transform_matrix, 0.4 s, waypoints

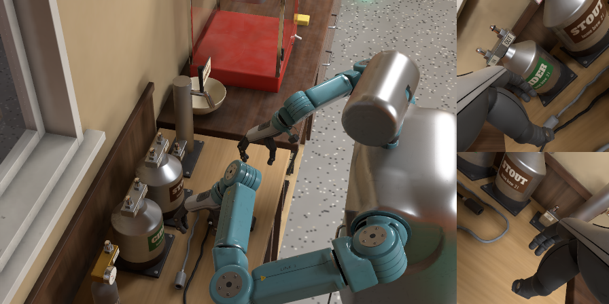R 426 -268 851, 0 9 -100, 100 2 0, 58, tips 15 10 124, 21 84 125, 4 82 125. L 505 77 907, -1 14 -99, -100 -2 0, 61, tips 15 -9 124, 21 -85 126, 4 -86 125. Base. Camera 196 1080 2148, 17 -71 -68, -97 -24 1
right matrix: -0.021 1.000 -0.005 0.426 0.996 0.021 0.091 -0.268 0.091 -0.003 -0.996 0.851; gripper: 0.058; thumb: 0.015 0.010 0.124; index: 0.021 0.084 0.125; middle: 0.004 0.082 0.125
left matrix: 0.024 -1.000 -0.008 0.505 -0.990 -0.024 0.141 0.077 -0.141 0.005 -0.990 0.907; gripper: 0.061; thumb: 0.015 -0.009 0.124; index: 0.021 -0.085 0.126; middle: 0.004 -0.086 0.125
base: 0.000 0.000 0.000

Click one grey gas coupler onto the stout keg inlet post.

right matrix: -0.036 0.999 -0.006 0.431 0.987 0.037 0.155 -0.161 0.155 -0.001 -0.988 0.858; gripper: 0.044; thumb: 0.015 0.021 0.123; index: 0.021 0.075 0.125; middle: 0.004 0.078 0.124
left matrix: 0.039 -0.999 -0.018 0.526 -0.973 -0.042 0.228 0.108 -0.229 0.008 -0.973 0.875; gripper: 0.031; thumb: 0.016 -0.035 0.121; index: 0.021 -0.068 0.124; middle: 0.004 -0.077 0.124
